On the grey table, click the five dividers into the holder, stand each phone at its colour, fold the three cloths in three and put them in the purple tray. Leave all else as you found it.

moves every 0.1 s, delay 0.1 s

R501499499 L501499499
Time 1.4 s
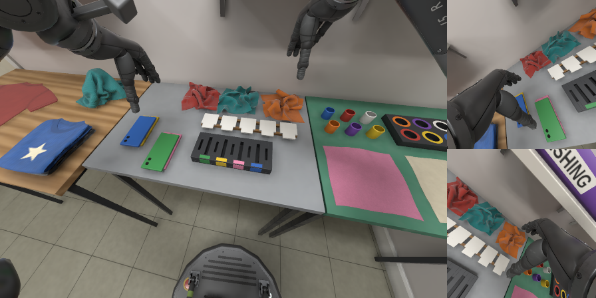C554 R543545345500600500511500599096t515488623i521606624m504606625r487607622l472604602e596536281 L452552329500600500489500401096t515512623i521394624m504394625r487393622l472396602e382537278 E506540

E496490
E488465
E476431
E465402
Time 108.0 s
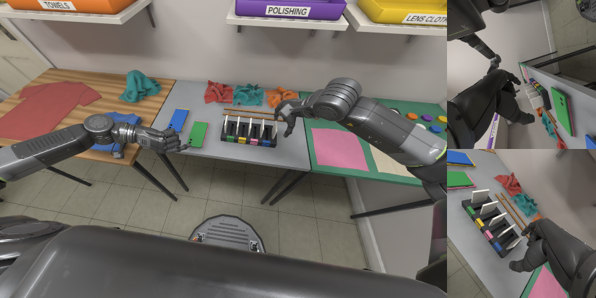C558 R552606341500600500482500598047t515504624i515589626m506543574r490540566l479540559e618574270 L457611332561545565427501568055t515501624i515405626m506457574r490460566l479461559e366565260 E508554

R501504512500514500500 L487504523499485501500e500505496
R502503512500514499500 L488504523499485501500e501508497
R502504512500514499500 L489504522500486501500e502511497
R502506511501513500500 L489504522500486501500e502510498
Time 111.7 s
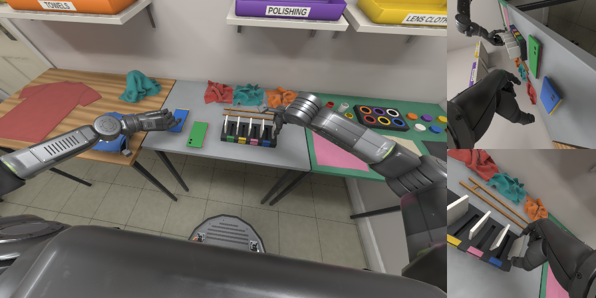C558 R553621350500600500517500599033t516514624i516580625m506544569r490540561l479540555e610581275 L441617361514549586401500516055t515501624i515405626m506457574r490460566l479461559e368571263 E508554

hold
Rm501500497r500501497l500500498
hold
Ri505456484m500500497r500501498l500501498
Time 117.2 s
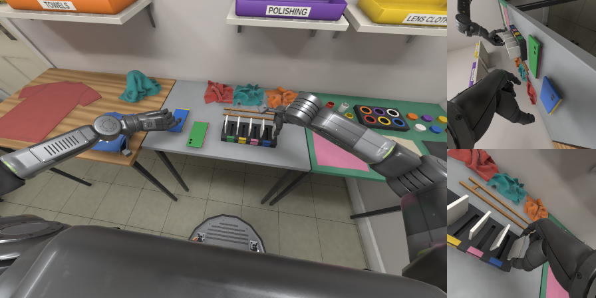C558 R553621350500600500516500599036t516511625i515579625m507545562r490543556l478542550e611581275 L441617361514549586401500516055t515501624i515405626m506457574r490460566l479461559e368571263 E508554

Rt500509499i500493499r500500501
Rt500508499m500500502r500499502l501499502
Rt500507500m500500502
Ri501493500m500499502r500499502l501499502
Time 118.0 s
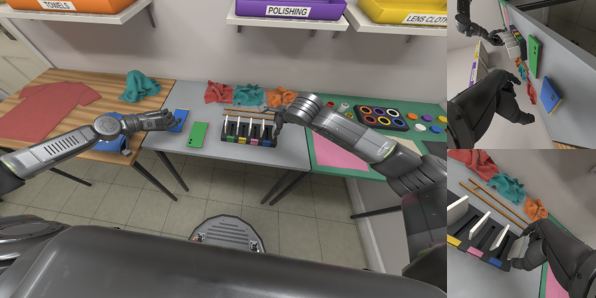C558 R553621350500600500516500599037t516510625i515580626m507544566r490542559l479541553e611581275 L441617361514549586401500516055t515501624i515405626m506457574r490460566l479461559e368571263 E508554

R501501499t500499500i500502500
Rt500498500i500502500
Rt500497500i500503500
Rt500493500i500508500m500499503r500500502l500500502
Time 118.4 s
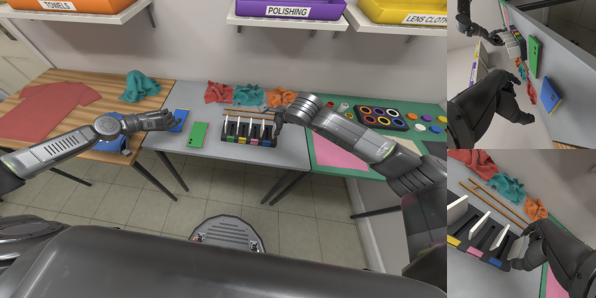C558 R554621351500600500516500599041t516508625i515582626m507545565r490542558l478541552e611581275 L441617361514549586401500516055t515501624i515405626m506457574r490460566l479461559e368571263 E508554

R500500498i500509500m500499505r500500504l500499504
Rm500499507r500499503l500499503
Rt499499500m500500506r500500502l501498503
Rr500500502l501499503
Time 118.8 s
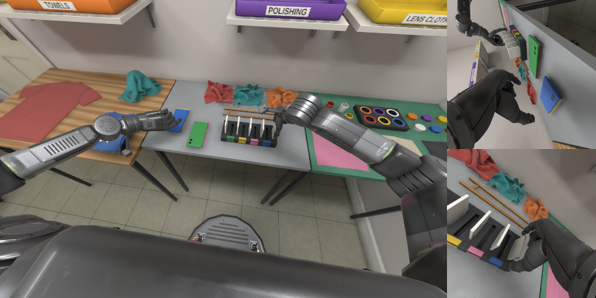C558 R553622350500600500516500599051t516502625i515591626m507544571r490541561l478540555e611581275 L441617361514549586401500516055t515501624i515405626m506457574r490460566l479461559e368571263 E508554

R499499500m500500502r500500503
R496499500r500500502
R493499500m500500501r500500502l500500501
R490499501l500500501
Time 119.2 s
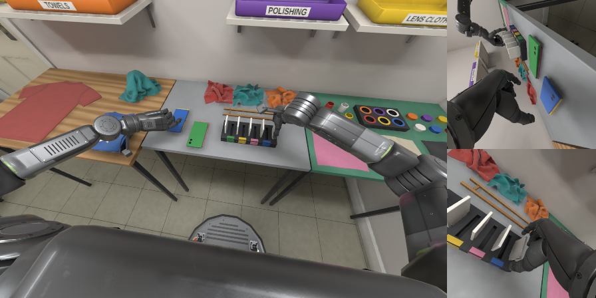C558 R552622350500600500516500599051t514502625i515591626m507544573r490541564l479539558e610581276 L441617361514549586401500516055t515501624i515405626m506457574r490460566l479461559e368571263 E508554

R487499502
R485498502r500499501
R485498502
R486498501r500499501
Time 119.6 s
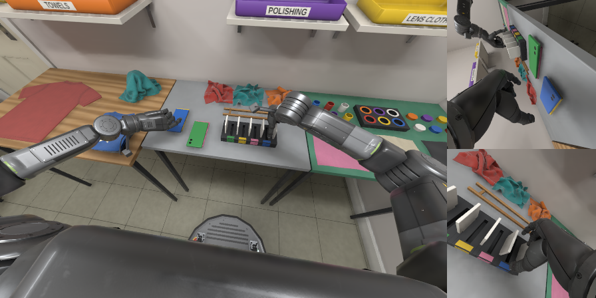C558 R545621352500600500517500599051t514502625i515591626m507544574r490541566l478539559e605582280 L441617361514549586401500516055t515501624i515405626m506457574r490460566l479461559e369571263 E508554

R487498500
R491499500
R494499500
R498499500
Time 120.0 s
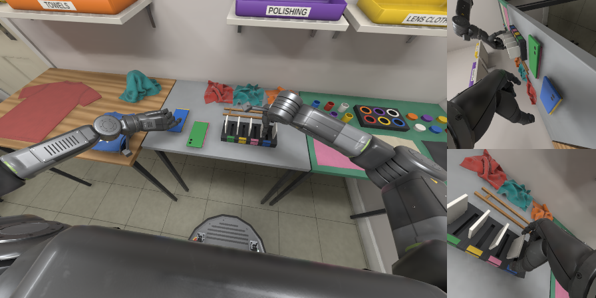C558 R541621352500600500516500599051t514502625i515591626m507544574r490540566l478539559e602582282 L441617361514549586401500516055t515501624i515405626m506457574r490460566l479461559e369571263 E508554

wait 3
Rt500503500i500497500
hold
Ri500497500
Rt500503500i500497500
Ri500497500
Ri500497500
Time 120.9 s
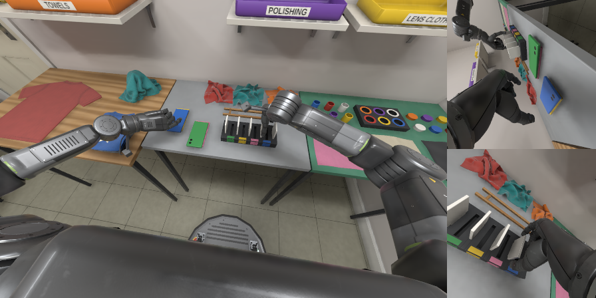C558 R541621352500600500516500599043t515506625i515586626m507544574r490540566l478539559e602582283 L441617361514549586401500516055t515501624i515405626m506457574r490460566l479461559e369571263 E508554

Rt500502500i500497500
Rt500502500i500497500
Rt500502500i500497500
Rt500502500i500496500
Rt500502500i500496500
Rt500503500i500496500
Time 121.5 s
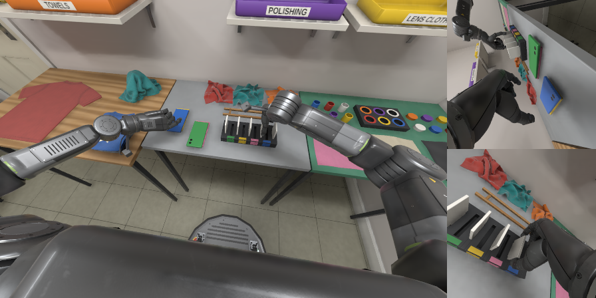C558 R541621352500600500516500599039t515509625i515581626m507544574r490540566l478539559e602582283 L441617361514549586401500516055t515501624i515405626m506457574r490460566l479461559e369571263 E508554

Ri500499500
Rt501512499i501486498m500500499r500500499
Rt502529495i503470493m500500497r500500497l501501498
Rt504543488i506458485
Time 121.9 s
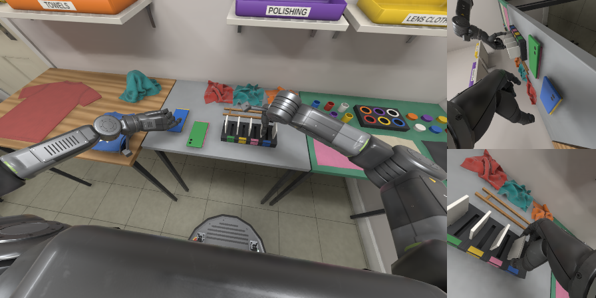C558 R541621352500600500516500599036t515511625i515579625m507544574r490540565l479539559e602582283 L441617361514549586401500516055t515501624i515405626m506457574r490460566l479461559e369571263 E508554

Rm500500497r500500497l501501497
Rt504545486i508456483m500500497r500500497
Rm500500497l500500498
Rt503544486i508455483m500500497r500500497l500500498
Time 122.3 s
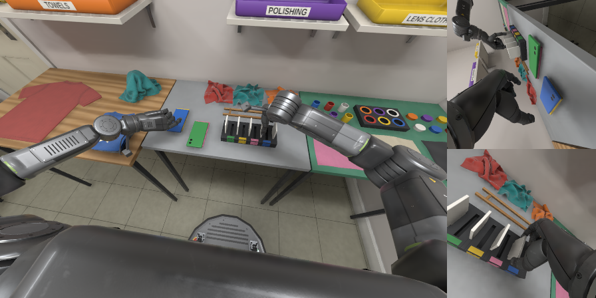C558 R541621352500600500516500599034t515513625i513578625m507544569r490540562l479540556e602582283 L441617361514549586401500516055t515501624i515405626m506457574r490460566l479461559e369571263 E508554

hold
Rm500500497r500501497l500501498
hold
Rm500500497r500501498l500501498
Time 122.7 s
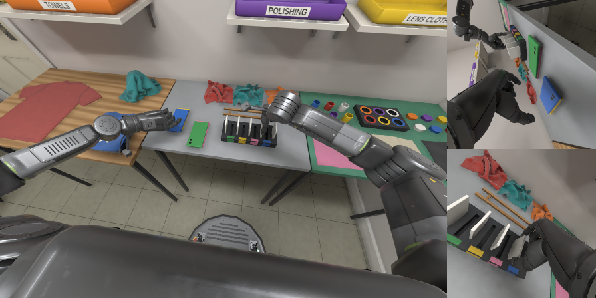C558 R541621352500600500516500599034t515513624i514579625m507544566r490541559l479540553e602582283 L441617361514549586401500516055t515501624i515405626m506457574r490460566l479461559e369571263 E508554

hold
R501500499m500501498r500501498l500501498
R501502499
R501503499
R501505499r499501499
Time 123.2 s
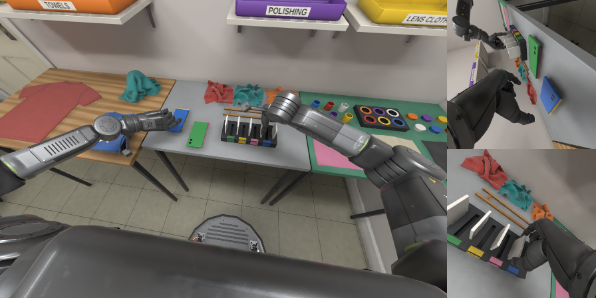C558 R541621352500600500516500599034t514513624i514579625m507545563r490542556l478542551e602583283 L441617361514549586401500516055t515501624i515405626m506457574r490460566l479461559e369571263 E508554

R501507499
R501508499
R502510499
R502511499
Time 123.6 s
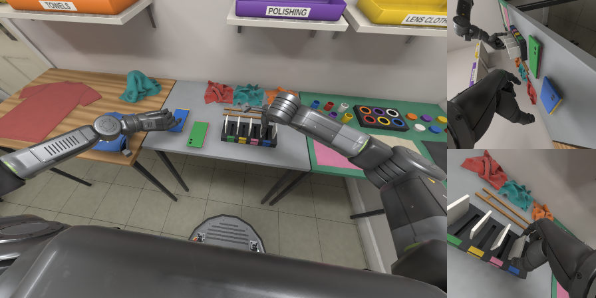C558 R541622353500600501516499599034t514513624i514579625m507545563r490543556l478542551e602583283 L441617361514549586401500516055t515501624i515405626m506457574r490460566l479461559e369571264 E508554

R501512499
R501513499
hold
hold
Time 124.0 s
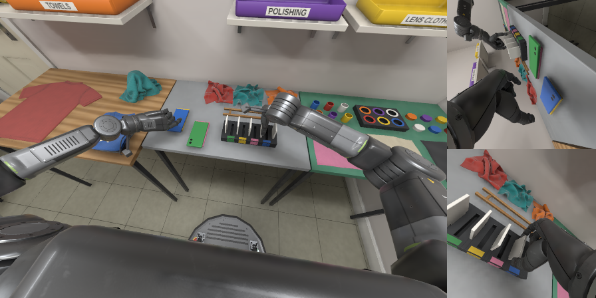C558 R541622353500600501517499599034t513513624i514578625m507545563r490543556l478542551e602583283 L441617361514549586401500516055t515501624i515405626m506457574r490460566l479461559e369571264 E508554

hold
R502509499
R502506499e499505499
R502503499
R501501499
R501499499
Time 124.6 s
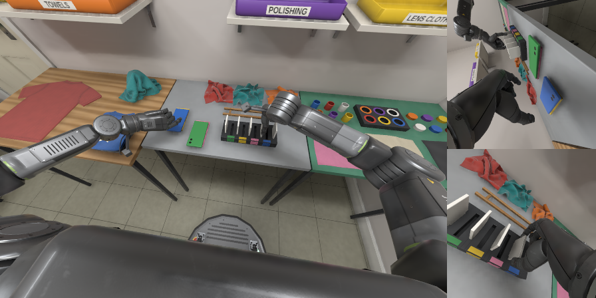C558 R541622353500600500517500599034t514513624i514579625m507545563r490543556l478542551e602583283 L441617361514549586401500516055t515501624i515405626m506457574r490460566l479461559e369571263 E508554

hold
R501499499
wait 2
Rt504537491i505462488m500500499r500501500
Rt503529494i504469492
R501498498t502520497i503478496r500501499
R501497498t502515499i503483498
R501496498t501512499i502485498
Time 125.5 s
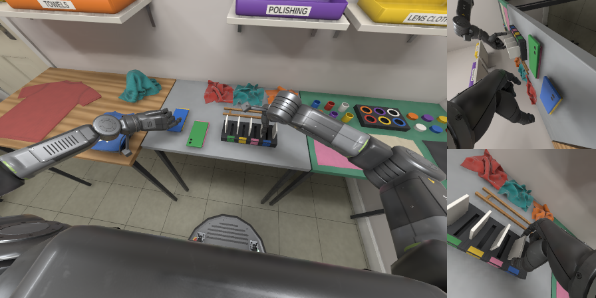C558 R541621352500600500516500599035t514512624i514579625m507545562r490543555l478542551e602583282 L441617360514549586401500516055t515501624i515405626m506457574r490460566l479461559e368571263 E508554

Rt501510500i502488499
R500496499t500508499i501489499m500500501r500500501
Rt500507499i501490499l500500501
Ri501491499m500500502r500499502
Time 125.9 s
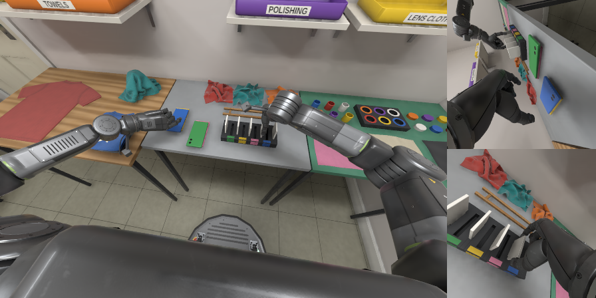C558 R541621352500600500516500599036t515511625i515579626m507545562r490543555l478542551e602583282 L441617360514549586401500516055t515501624i515405626m506457574r490460566l479461559e368571263 E508554

Rt500506499i501492499m500499503r500499502l501499502
Rt500506500i501493499r500499502l501499502
Rm500499503r500499502l501499502
Rr500499502 L501499499
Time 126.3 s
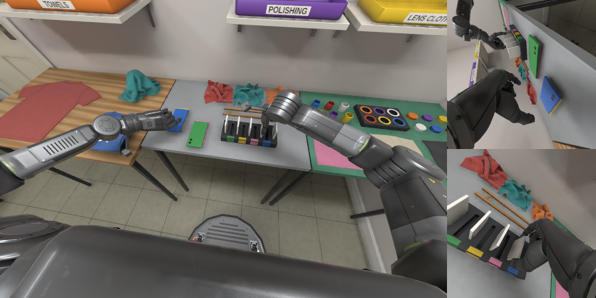C558 R541621352500600500517500599037t514510624i515579625m507544565r490542558l478541553e602583282 L441617360514549586401500516055t515501624i515405626m506457574r490460566l479461559e368571263 E508554

Ri500494500m500500502l500500501
Rt500503500i500497500m500500501
R501499499t500501500i500499500m500500499r500500499l500500499
R501500500t500499500i500501500l500500499
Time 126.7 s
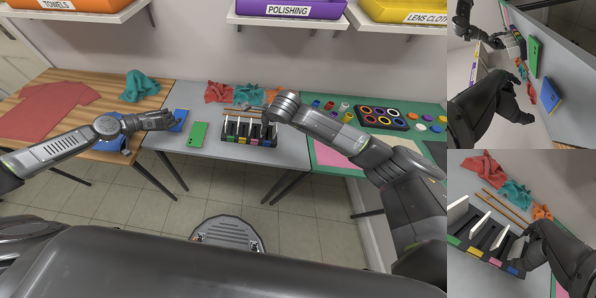C558 R541621352500600500517500599037t514510624i515579626m507544568r490541560l478540554e601583282 L441617360514549586401500516055t515501624i515405626m506457574r490460566l479461559e368571263 E508554

R501501500t500498500i500502500
Rt500498500i500502500
Rt500498500i500503500
Rt501493500i501509500m500500503r500500502l501500502
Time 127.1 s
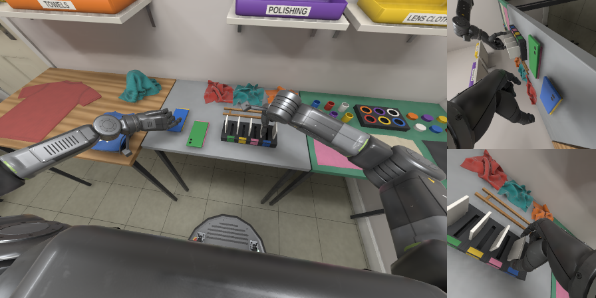C558 R541621353500600500516500599041t514507624i515581626m507544566r490541559l478540553e601583283 L441617361514549586401500516055t515501624i515405626m506457574r490460566l479461559e369571263 E508554

Ri501510500m500500505r500498503l501498503
Rt501497500i500507500m500500506r500498503l501498503
Rr500498503l501499503
Rm500500503r500500502l500500502
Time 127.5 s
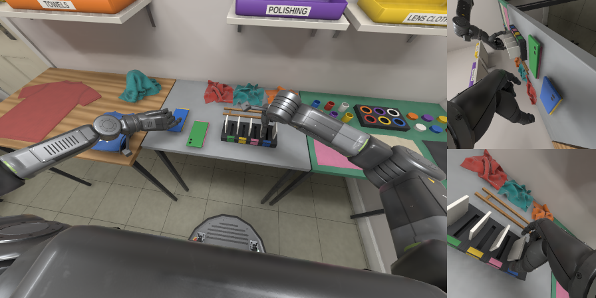C558 R541621352500600500516500599051t515501624i515591626m507543571r490540561l479539556e601583283 L441617360514549586401500516055t515501624i515405626m506457574r490460566l479461559e369571263 E508554

R500499499r500500502l500500502
R497499499r500500502
R492499500r500500502l500500502
R489499501r500501501
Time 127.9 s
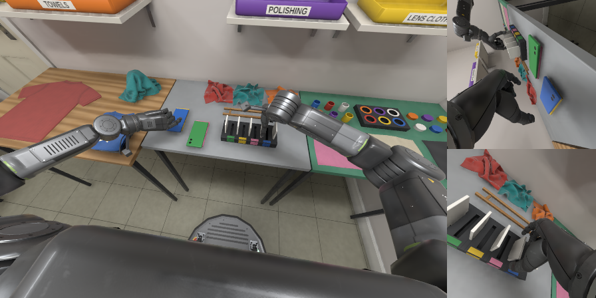C558 R540621352500600500516500599051t515502624i515591626m507543574r490539564l479538558e601583283 L441617360514549586401500516055t515501624i515405626m506457574r490460566l479461559e368571263 E508554

R487498501r500501501
R485498501
R486498502
R486499501
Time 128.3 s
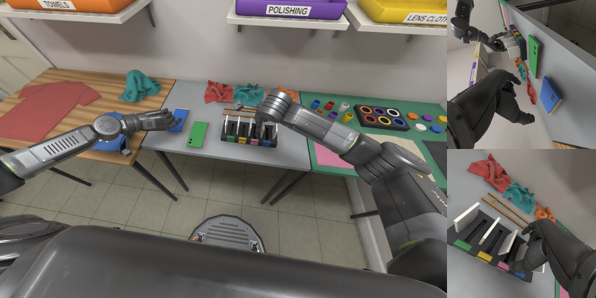C558 R533621353500600500516500599051t515502624i515591626m507543574r490540566l478539560e595583287 L441617360514549586401500516055t515501624i515405626m506457574r490460566l479461559e369571263 E508554

R488499501
R490498500
R494498500
hold
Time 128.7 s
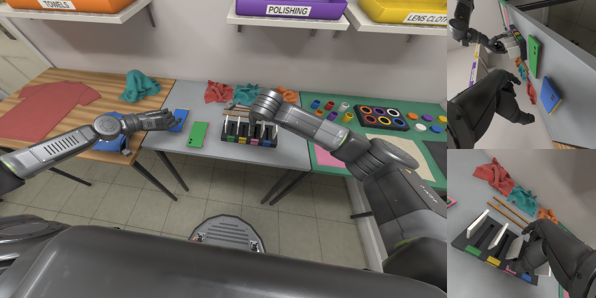C558 R529621354500600500516500599051t515502624i515591626m507543574r490540566l478539560e592583289 L441617360514549586401500516055t515501624i515405626m506457574r490460566l479461559e369571263 E508554

hold
hold
Rt500505500i500497500
hold
Ri500497500
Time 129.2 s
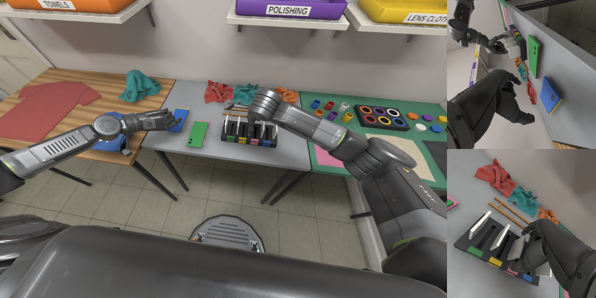C558 R528621354500600500516500599048t515504624i515590626m507543574r490540566l478539560e592583289 L441617360514549586401500516055t515501624i515405626m506457574r490460566l479461559e369571263 E508554

Rt500504500i500497500
Rt500504500i500497500
Rt500504500i500497500
Rt500504500i500496500
Rt500504500
